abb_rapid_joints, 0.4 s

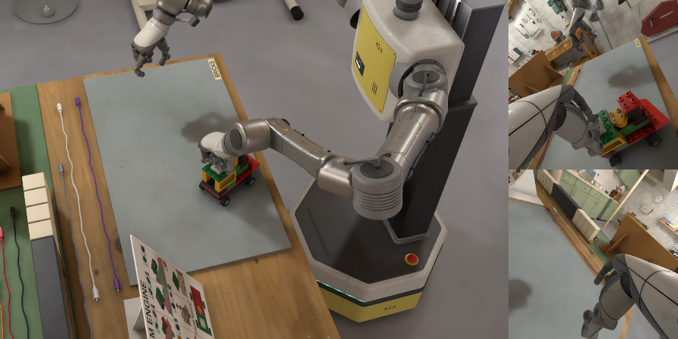R joints 73 70 -70 113 69 -56 42, 685 -232 163, 0 0 -100, 91 42 0, 34, tips 14 16 125, 16 86 126, 7 47 80, -11 44 71. L joints 85 69 -89 125 77 -37 23, 587 133 124, 0 -1 -100, -54 84 0, 7, tips 17 -34 122, 18 -66 123, 7 -49 68, -11 -47 61. Torso joints 599. Base. Camera 900 1288 1518, -22 -61 -76, -96 29 4
T_ROB_R: MoveAbsJ [73.4,70.0,-69.8,113.2,68.6,-55.8,41.8], vmax, fine, tool0;
T_ROB_R: g_MoveTo 34.4;
T_ROB_R: Set_thumb [13.7,15.7,125.3];
T_ROB_R: Set_index [16.3,86.0,126.4];
T_ROB_R: Set_middle [7.1,46.5,79.6];
T_ROB_R: Set_ring [-10.7,43.6,70.8];
T_ROB_L: MoveAbsJ [85.4,69.4,-89.2,125.1,76.9,-37.2,23.2], vmax, fine, tool0;
T_ROB_L: g_MoveTo 7.4;
T_ROB_L: Set_thumb [16.9,-33.9,122.4];
T_ROB_L: Set_index [18.5,-66.1,123.3];
T_ROB_L: Set_middle [7.2,-48.7,68.5];
T_ROB_L: Set_ring [-10.6,-46.6,60.5];
Set_torso [599.2];
Set_base [0.0,0.0,0.0];

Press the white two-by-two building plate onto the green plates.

T_ROB_R: MoveAbsJ [73.4,69.9,-69.8,113.1,68.6,-55.8,41.8], vmax, fine, tool0;
T_ROB_R: g_MoveTo 34.5;
T_ROB_R: Set_thumb [14.0,16.3,124.7];
T_ROB_R: Set_index [15.7,85.6,127.0];
T_ROB_R: Set_middle [7.2,46.5,79.7];
T_ROB_R: Set_ring [-10.8,44.0,70.2];
T_ROB_L: MoveAbsJ [87.8,70.8,-87.6,119.5,89.2,-38.5,11.5], vmax, fine, tool0;
T_ROB_L: g_MoveTo 21.0;
T_ROB_L: Set_thumb [15.7,-24.3,122.3];
T_ROB_L: Set_index [17.3,-76.8,123.3];
T_ROB_L: Set_middle [7.2,-48.0,76.6];
T_ROB_L: Set_ring [-10.6,-44.8,67.9];
